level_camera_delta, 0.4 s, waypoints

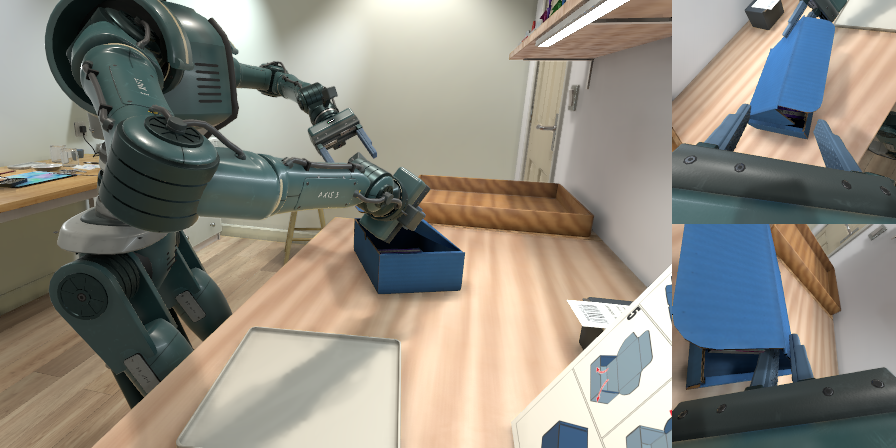R 143 213 778, 47 43 77, 58 -81 10, 15. L 44 145 998, 48 62 -62, -87 44 -22, 79. Base. Camera 345, 1 28 96, 100 -2 0

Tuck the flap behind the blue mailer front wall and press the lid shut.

R500500500499500501499 L506500480500500500500 B500500500
